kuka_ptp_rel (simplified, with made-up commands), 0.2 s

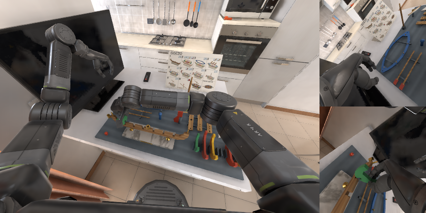R joints 78 -4 -87 85 53 -59 12, 428 216 1027, 30 -6 -95, 23 97 2, 6, tips 15 35 124, 24 56 125, 7 57 125, -10 43 56, -22 42 51. L joints 68 31 -15 65 56 -99 -30, 597 328 1168, 0 0 -100, -78 63 0, 25, tips 15 -27 124, 24 -67 125, 6 -67 125, -10 -40 66, -22 -39 60. Torso joints 388. Base. Head 3 47. Camera 73 7 1480, 68 3 -73, 5 -100 0

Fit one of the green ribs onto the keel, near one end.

R: PTP_REL {A1 -0.60, A2 -0.03, A3 -0.66, A4 -0.38, A5 -0.61, A6 0.77, A7 0.12}
R: GRIP(0.0)
L: GRIP(25.3)
